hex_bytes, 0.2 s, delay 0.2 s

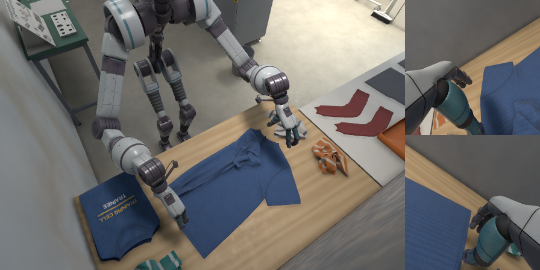R -108 1076 318, 4 100 -7, 54 -8 -84, 52, tips 21 22 153, 30 94 155, 6 95 154. L 366 982 670, 1 100 -1, -57 1 82, 119, tips 21 14 151, 30 -129 154, 6 -131 154. Base. Camera 1971, 0 83 56, 100 0 0

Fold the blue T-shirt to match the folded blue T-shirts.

8008008008008008008F98008008008008008008008008008368018058018008F22BF8017AF7FF7FE8507FD8008577F9800800800
